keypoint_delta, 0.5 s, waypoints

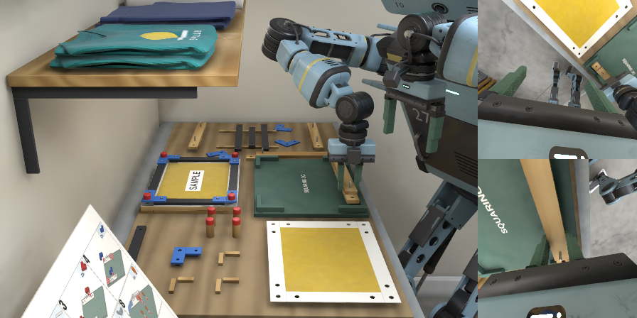R 275 599 1236, -1 100 -4, 100 1 -2, 29. L 339 379 1007, 0 100 0, -45 0 89, 110. Base. Camera 655, 0 39 92, 100 1 0

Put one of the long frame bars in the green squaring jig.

R500505500530501506471500507 L500500500 B500500500
